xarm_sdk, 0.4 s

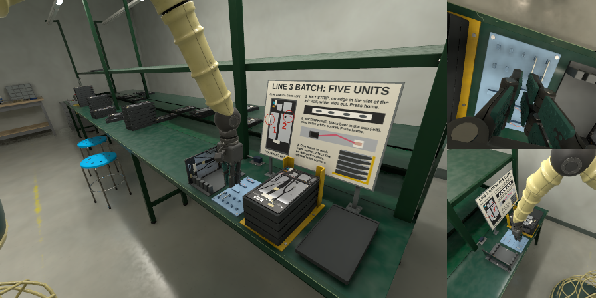R 717 -219 83, -1 0 -100, 21 98 0, 10. Camera 192 -614 503, 71 57 -41, 59 -80 -9
arm.set_servo_cartesian([717.4, -219.3, 82.8, -179.9, -0.7, 168.1])
arm.set_gripper_position(76)

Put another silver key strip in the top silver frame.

arm.set_servo_cartesian([717.6, -202.4, 36.0, -180.2, -0.3, 168.1])
